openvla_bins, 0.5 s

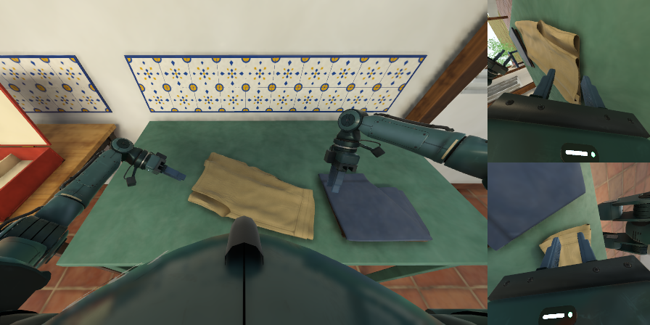R 291 76 542, -10 94 32, -16 31 -94, 33. L -242 56 632, 78 47 41, -53 13 84, 51. Base. Head 0 48. Camera 1380, 0 -67 -74

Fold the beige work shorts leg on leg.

128 128 128 128 128 128 76 138 129 119 166 139 176 102 128 128 128 128 128
